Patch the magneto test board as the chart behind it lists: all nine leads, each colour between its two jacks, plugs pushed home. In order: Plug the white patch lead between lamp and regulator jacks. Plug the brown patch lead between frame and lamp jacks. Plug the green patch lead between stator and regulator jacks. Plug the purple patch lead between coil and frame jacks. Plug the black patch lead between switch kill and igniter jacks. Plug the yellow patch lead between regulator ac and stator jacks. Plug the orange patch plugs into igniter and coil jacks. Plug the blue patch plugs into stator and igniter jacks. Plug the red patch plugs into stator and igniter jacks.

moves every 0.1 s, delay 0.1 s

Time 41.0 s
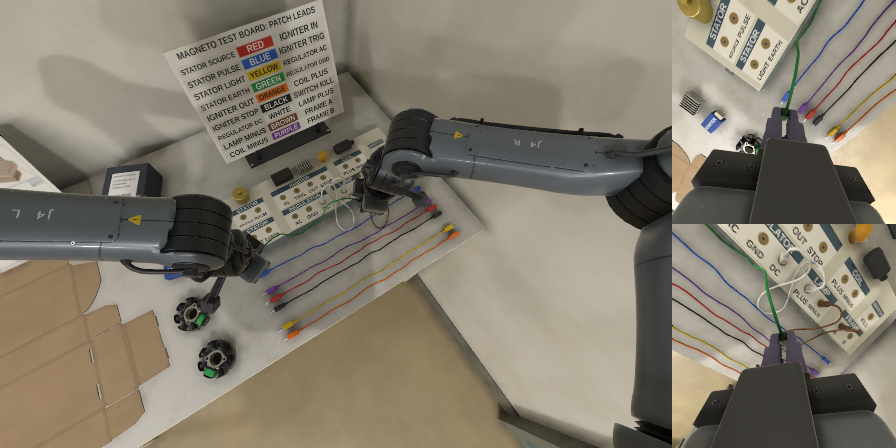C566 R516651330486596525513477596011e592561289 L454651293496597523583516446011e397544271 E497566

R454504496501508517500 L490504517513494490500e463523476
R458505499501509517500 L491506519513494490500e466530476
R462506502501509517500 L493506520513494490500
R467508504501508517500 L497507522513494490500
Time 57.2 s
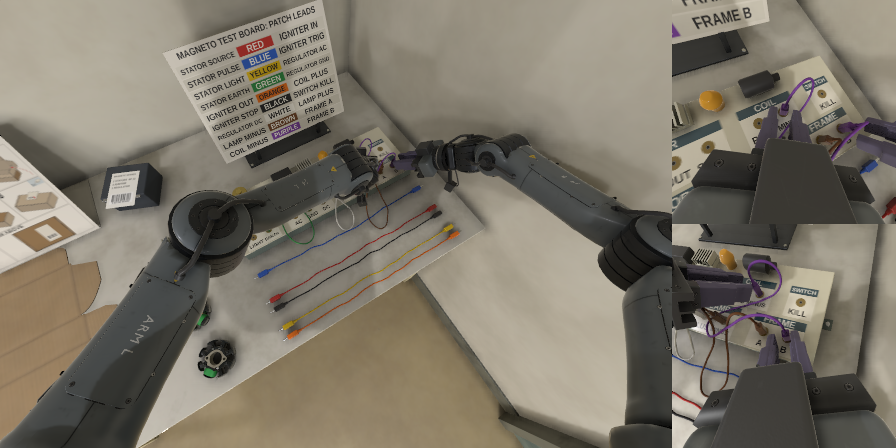C567 R548666373440568541556499583020e611590277 L517665376506568573600500492020e460586283 E497566

R510481487499492487500 L490481470489507507500
R510486485499490486500 L487484467487509509500
R510488484499490485500 L485488464487509509500e483476503
R511491483499490484500 L485491461487508508500
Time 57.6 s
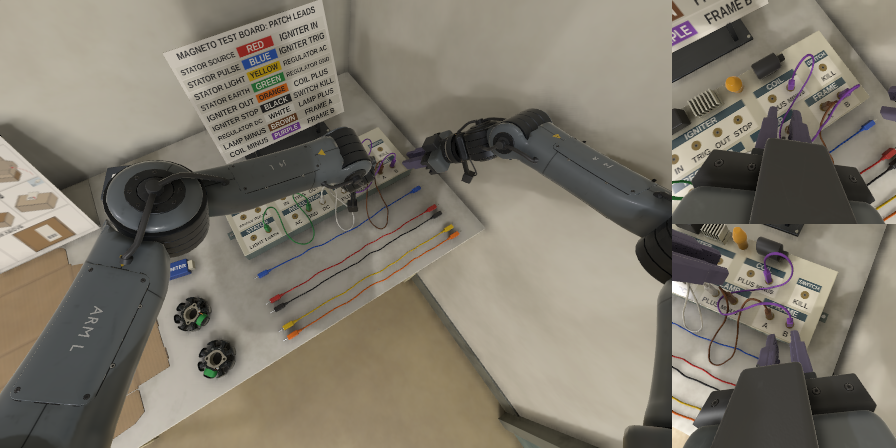C566 R552658366449579534543490590020e615579276 L513657362506579561597509479020e449574287 E497566

R511494482499490484500 L483494458486508509500
R510497482499490485500 L481497456486509509500
R509499482499490485500 L480499454486509508500
R509501481499490485500 L479501453486508509500e487490499
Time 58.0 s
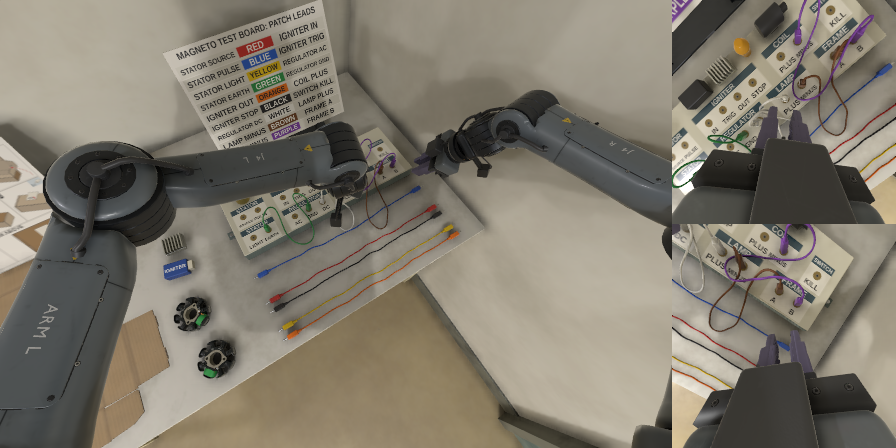C567 R557655359465590527526482595020e615571277 L505655343502590544592515465020e441567287 E497566

R509502481500490485500 L478503452487508509500e489489499
R509504482500490485500 L478505452487509509500e490491499
R508507482499490484500 L477507452486509509500e495489499
R508507483499490484495 L477508454486508509495e497482498
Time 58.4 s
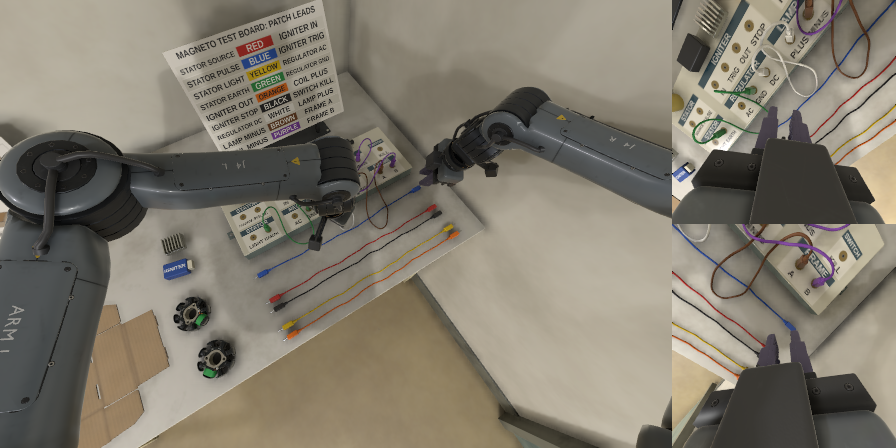C567 R561656350483596522506479597020e614566278 L496656322495596526584519449020e435563287 E497566

R508510483499491485500e491492506 L477510455487508509500e502482498
R508511483499491485500 L478511454486509509500e503487499
R507511484499490485500 L480512456486509508500e507488499
R507513485500490485500 L480513459487508508500e511491499
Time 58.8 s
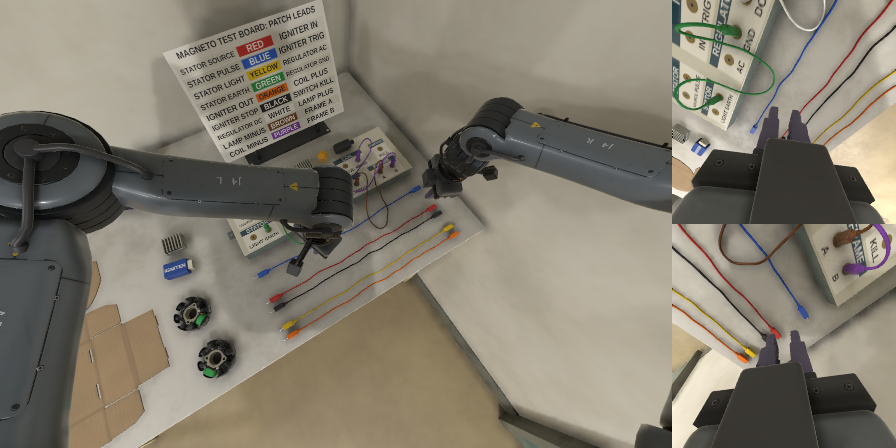C567 R564661343502598520487480597015e610563280 L486661302484598508574517435015e435556286 E497566

R506514487500491485500 L480513462487508509500e512499500
R506514487499491485500 L482514465487508509500
R505515489499490484500 L484515469487509508500
R505515491500490484500 L485515472487509508500
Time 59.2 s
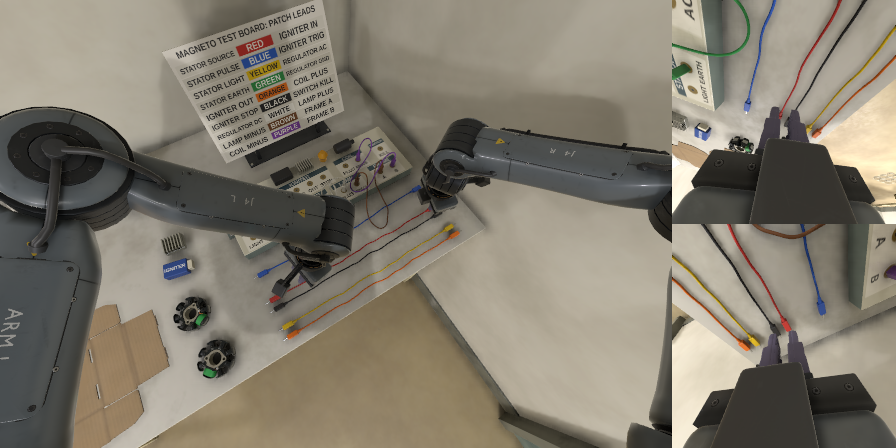C567 R567666337522595521469486594015e604563284 L478666286472596492563513424015e439555286 E497566

R505516492500490485500 L487515476487508509500
R505516494499491485500 L490516480487508509500e525510501
R503516496499492487500 L493516486488508507500e531506498
R501514499500493489500 L495515492491506506500e527507498
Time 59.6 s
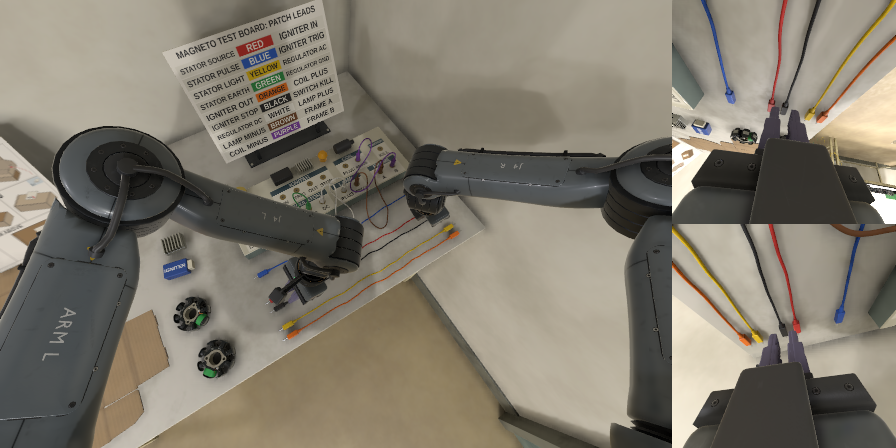C567 R569674334540588525453496588015e593566289 L473674276458588479552504414015e447561287 E497566

R501509499500495493500 L498509497495503504500e515508499
L499502499498501501500
R501500500 L500500501
L500500501
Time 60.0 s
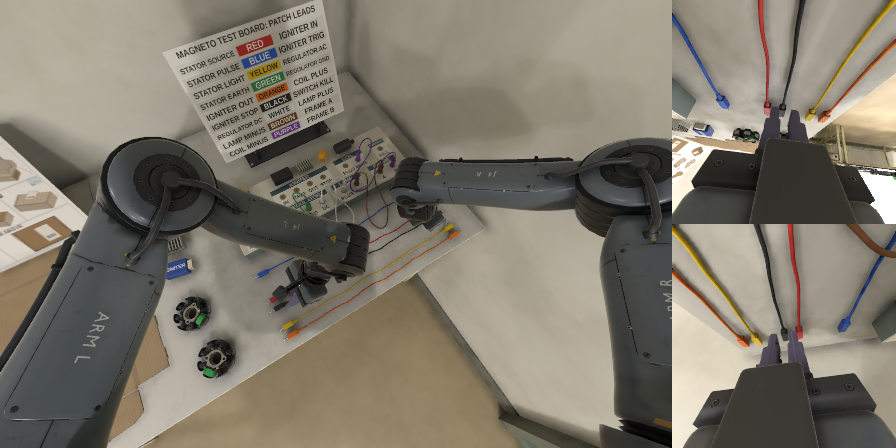C567 R570676334545585528448500585015e587569291 L472676275453585475548500412015e454563286 E497566

hold
hold
hold
R500500499
hold
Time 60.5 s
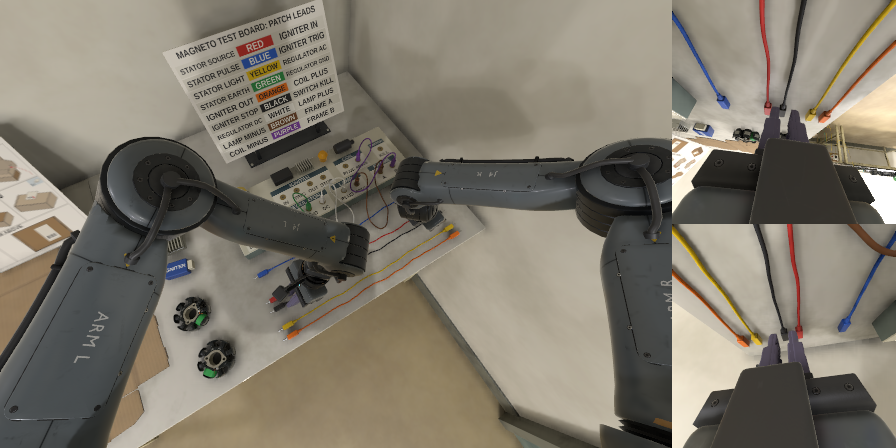C567 R570677334545585528448500585015e587569291 L472677275454585475548500412015e454564286 E497566

hold
hold
R507501505503500496500 L493501496498500504500
R514502508505500492500 L486502493495499509500
R514505508506499490500 L485505491494499510500
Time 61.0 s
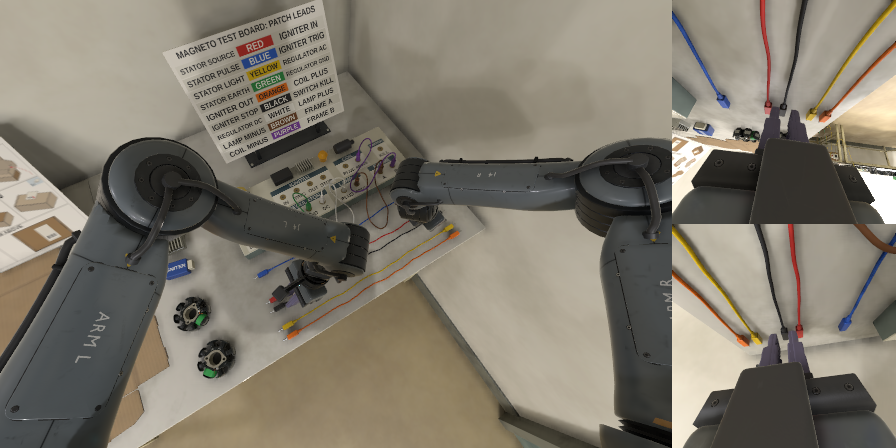C566 R571677334547583529448500585015e587570291 L471677274452583474548500412015e455564286 E497566

R512507508506499491500 L488508492495499509500
R507511504504500494500 L492511496497499506500
R503513501501500498500 L497512499
R501508501 L499508499
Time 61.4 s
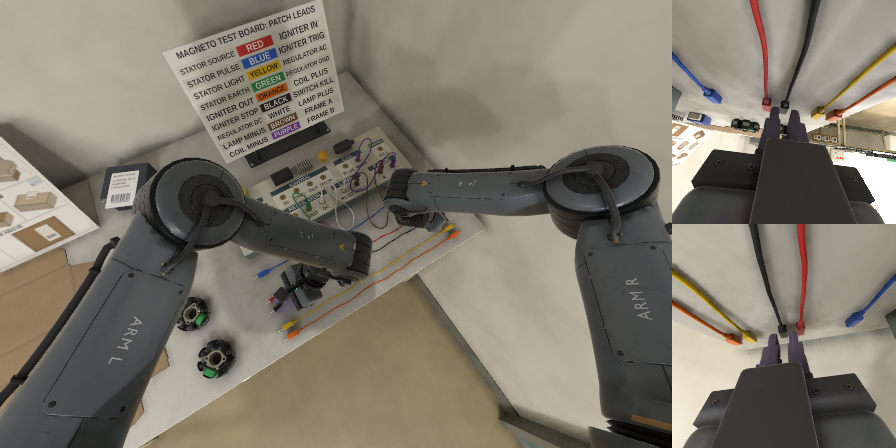C567 R576680337557574535447500585015e581575292 L465680271442574467550500413015e460571285 E497566

hold
hold
R499500500500500500485 L500500500500500500485
hold
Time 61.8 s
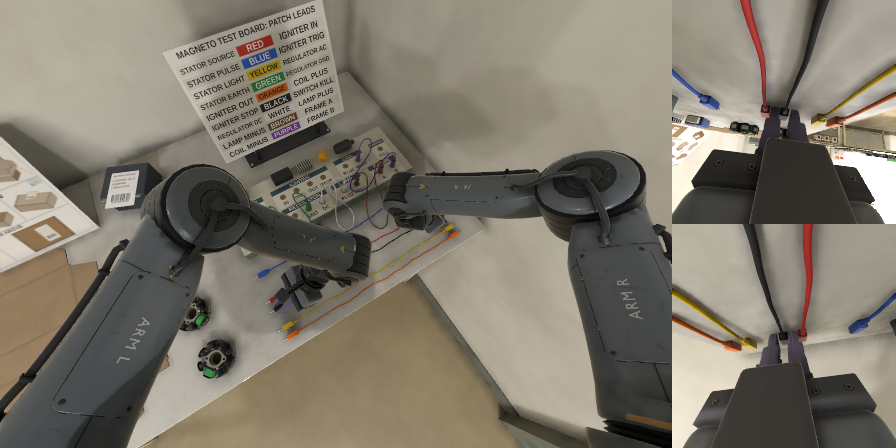C567 R576682337557574535447500585015e581576292 L465682271442574467550500413015e461572285 E497566

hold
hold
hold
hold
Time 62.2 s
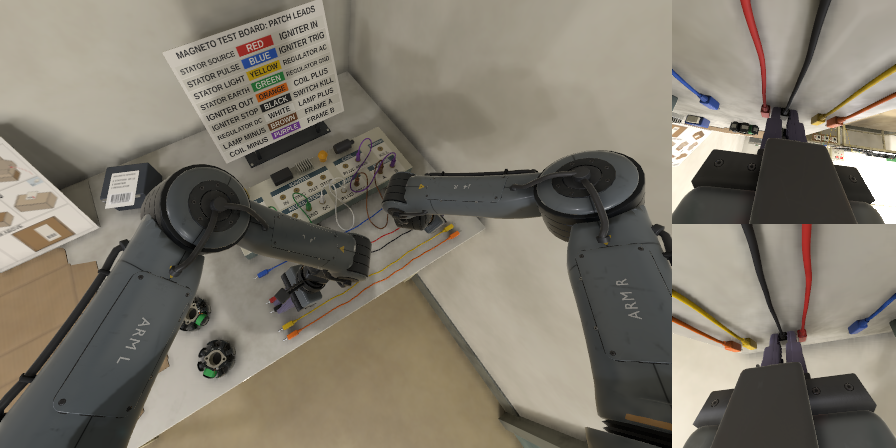C567 R576682337557574535447500585011e581576292 L465682271442574467550500413011e461572285 E497566

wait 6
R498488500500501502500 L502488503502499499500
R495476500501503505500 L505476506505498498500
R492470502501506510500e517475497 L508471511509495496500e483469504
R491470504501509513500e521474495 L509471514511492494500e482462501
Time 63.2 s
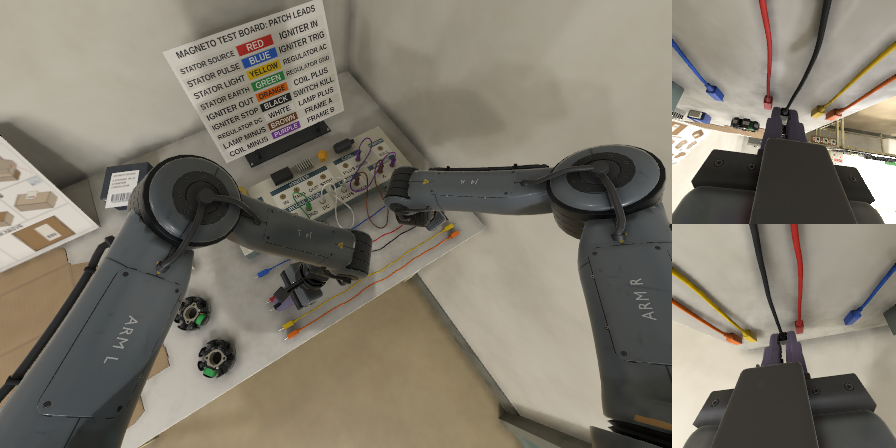C567 R575677337555576535449498586011e583572292 L466677272443576469551502414011e458568286 E497566

R489471506502510515500 L509471518513492493500e482460499
R488474508502509516500 L509473521513492493500e482464497
R488475511501509516500 L510475524513491493500
R488476513501509515500 L510477527513491493500
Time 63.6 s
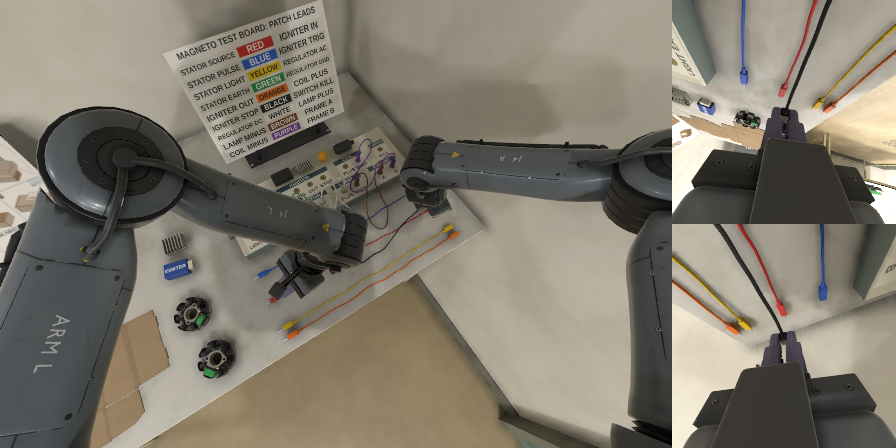C566 R570665340541586530463485592011e593563289 L470665280455587479561513422011e451552285 E497566

R486478516502510515500 L510478530513492493500
R485480517502510515500 L510480531513492493500
R486482519501509515500 L510482533514492493500
R486484520502509516500 L511484535514492493500
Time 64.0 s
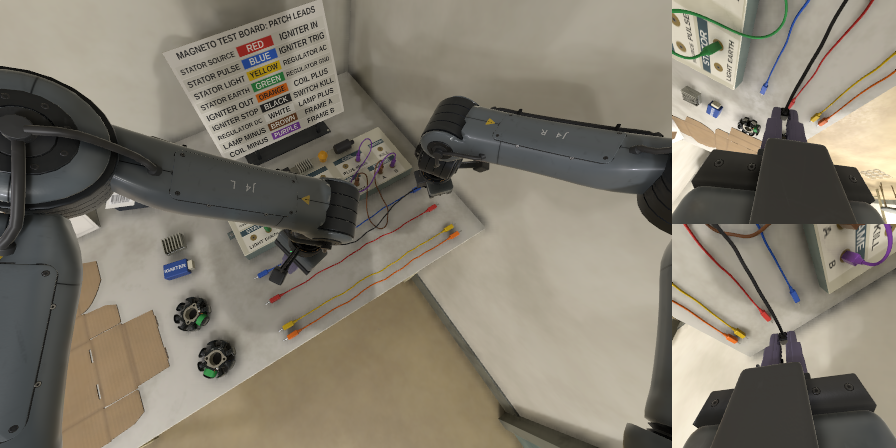C567 R564655346525593527482477595011e599559286 L475655293467594491573520434011e443543284 E497566

R485486521502510516500 L511486537513492493500
R485488522502509516500 L510488537514492493500
R485490523502509515500 L509490538514492493500
R485492523502509515500 L510492538514492493500
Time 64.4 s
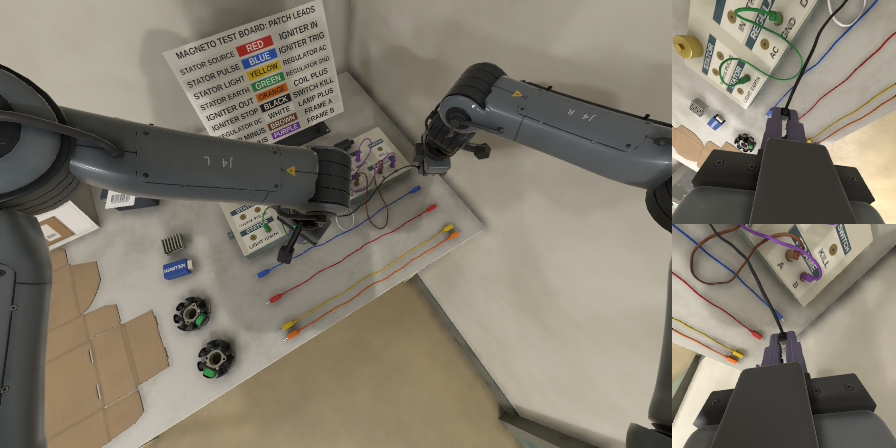C566 R558648356506596528502472596011e601559285 L479648309477597508582524449011e438540282 E497566

R484494524502509516500 L510494539514492493500
R486496524502510516500e497506502 L510496538514492492500
R486497524502510515500 L510498537514492492500e494513504
R486499524502509515500 L508499537514492493500e493521506
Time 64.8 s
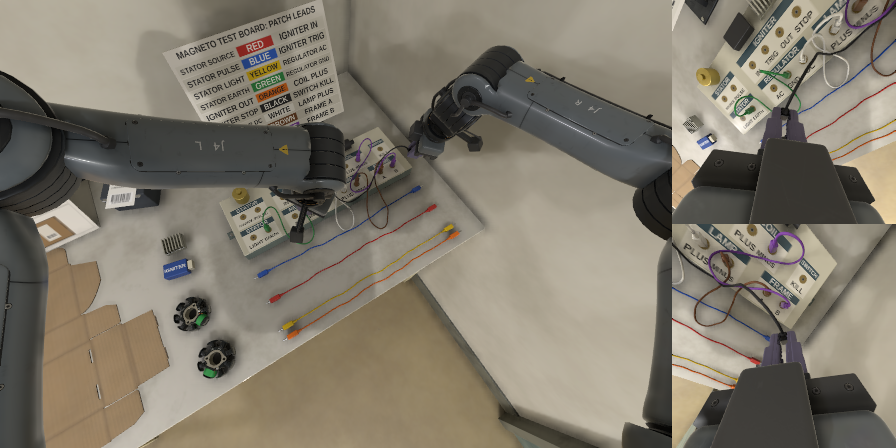C567 R551645366487594530523473594011e600562286 L484645326485595526591523465011e436541283 E497566

R486503523502509516500 L508502536513492493500e495524506
R487504522502509516500 L508505534513492493500e495525505
R488506521502509515500 L507507532514492493500e498522504
R488508521502510515500 L506509531514492493500e501518503
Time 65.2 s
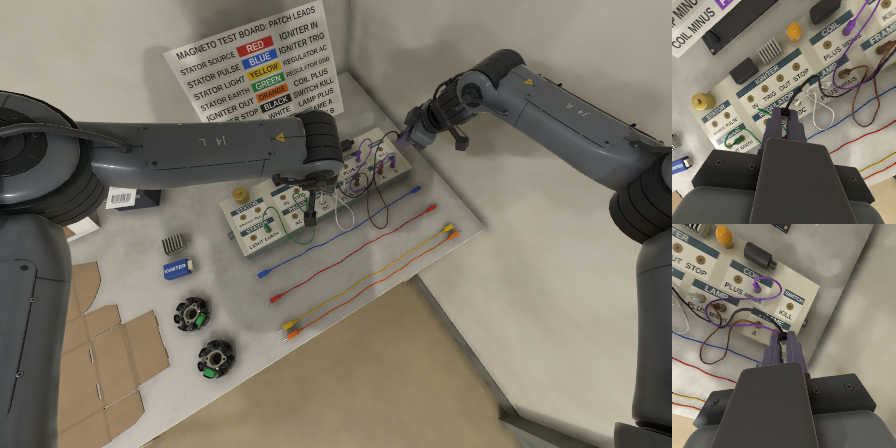C567 R545646377470589536541478588011e598568287 L487646342491590543596519481011e434551285 E497566

R489511519502510515500 L506511528514492493500e498526503
R491513517502509516500 L506513526514492493500e496534503
R492516515502509516500 L505517523514492493500e497535502
R493518514502510515500 L504519520514492493500e497534501
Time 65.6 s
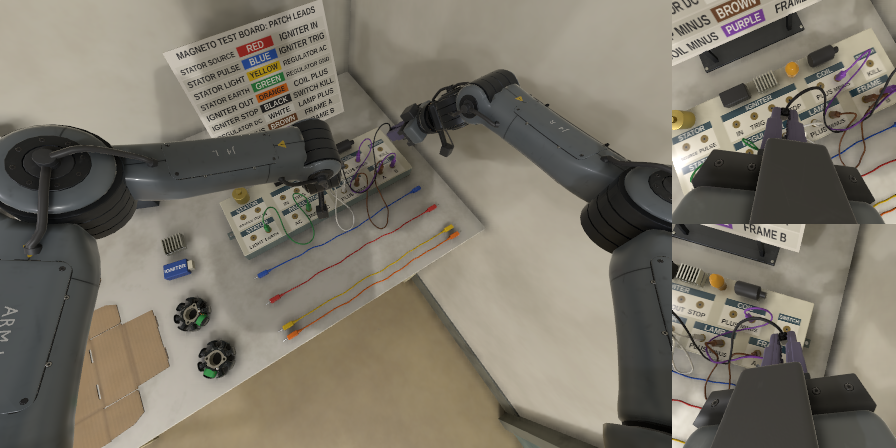C566 R540651385456579543558488581011e597577287 L490650355493580560599511497011e434562287 E497566

R494521512502509513500 L503522516512493494500e497538498
R495525508502507511500 L502525512510495495500e496538496
R497525505 L502525507506497497500e497531496
R499521502501501502500 L501522502e498524496
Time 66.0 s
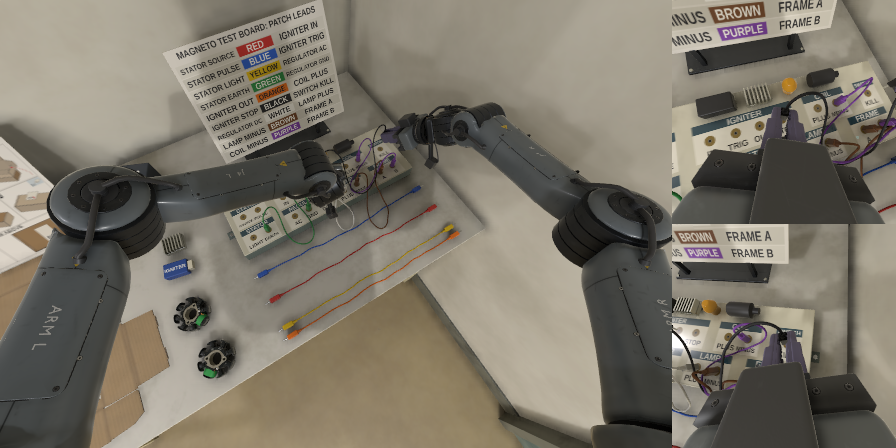C567 R537660390447568551569499572011e594589286 L491660363492568572600501509011e433578286 E497566

R500512502 L501513501e498515497
Le499504499
hold
hold
